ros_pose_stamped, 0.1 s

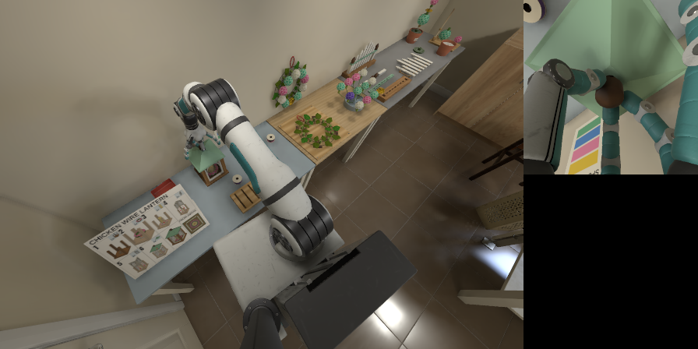R 716 83 253, -1 0 -100, 100 1 -1, 21, tips 0 -21 145, 90 -29 145, 10 14 146, -10 13 146, -89 -29 145. Base. Camera 1 152 1067, 43 -27 -86, -53 -85 0
pose: {position: {x: 0.7158, y: 0.0830, z: 0.2531}, orientation: {x: -0.703, y: -0.712, z: 0.002, w: 0.005}}
gripper: {position: 0.0208}
thumb: {thumb_x: 0.0000, thumb_y: -0.0215, thumb_z: 0.1454}
index: {index_x: 0.0895, index_y: -0.0287, index_z: 0.1448}
middle: {middle_x: 0.0098, middle_y: 0.0142, middle_z: 0.1457}
ring: {ring_x: -0.0096, ring_y: 0.0135, ring_z: 0.1456}
little: {little_x: -0.0894, little_y: -0.0289, little_z: 0.1447}
base: {forward: 0.0000, left: 0.0000, turn_left: 0.000}

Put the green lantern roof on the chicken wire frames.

pose: {position: {x: 0.7156, y: 0.0830, z: 0.2531}, orientation: {x: -0.703, y: -0.712, z: 0.003, w: 0.005}}
gripper: {position: 0.0232}
thumb: {thumb_x: 0.0000, thumb_y: -0.0221, thumb_z: 0.1452}
index: {index_x: 0.0895, index_y: -0.0286, index_z: 0.1449}
middle: {middle_x: 0.0108, middle_y: 0.0159, middle_z: 0.1460}
ring: {ring_x: -0.0105, ring_y: 0.0152, ring_z: 0.1458}
little: {little_x: -0.0893, little_y: -0.0289, little_z: 0.1447}
base: {forward: 0.0001, left: 0.0000, turn_left: 0.000}
